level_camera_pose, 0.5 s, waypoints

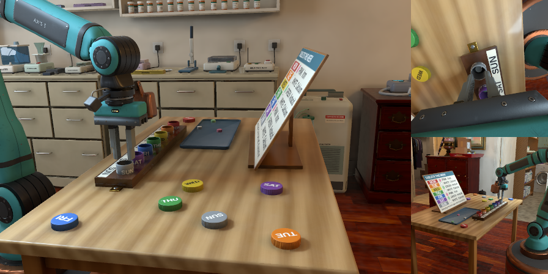R -197 266 848, 0 100 0, -97 0 24, 24. Camera 1091, -1 26 96, 100 3 0
R451567462500600500403500524024

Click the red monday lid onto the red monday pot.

R461555511500600500403500524059
